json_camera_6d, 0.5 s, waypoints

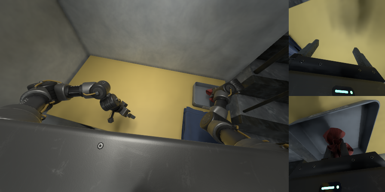R 548 4 823, 5 30 95, -97 -22 12, 19. L -116 114 715, 30 39 87, -76 -46 46, 110. Base. Camera 1623, 0 -49 -87
{"right": {"position": [0.548, 0.004, 0.823], "rotation": [-0.249, 0.928, -0.278, -0.967, -0.223, 0.124], "gripper": 0.019}, "left": {"position": [-0.116, 0.114, 0.715], "rotation": [-0.584, 0.797, -0.156, -0.755, -0.462, 0.464], "gripper": 0.110}, "base": [0.000, 0.000, 0.000]}

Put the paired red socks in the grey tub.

{"right": {"position": [0.549, 0.038, 0.882], "rotation": [-0.255, 0.910, -0.327, -0.966, -0.225, 0.126], "gripper": 0.018}, "left": {"position": [-0.116, 0.114, 0.715], "rotation": [-0.584, 0.797, -0.155, -0.755, -0.462, 0.465], "gripper": 0.110}, "base": [0.000, 0.000, 0.000]}
